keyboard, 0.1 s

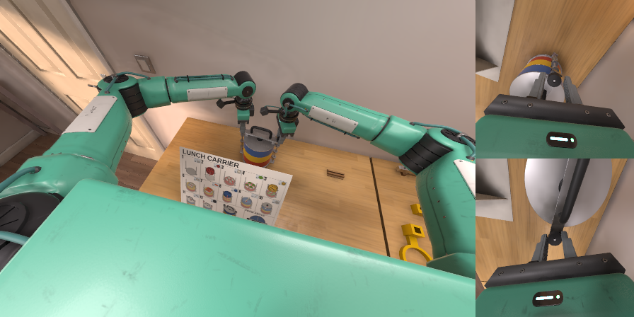R 187 541 453, 0 100 0, -5 0 100, 27. L 22 540 520, 0 100 -1, -1 1 100, 37. Base. Camera 741, 0 84 54, 100 0 0

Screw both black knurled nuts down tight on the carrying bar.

R> e8 x6 L> e1 x11
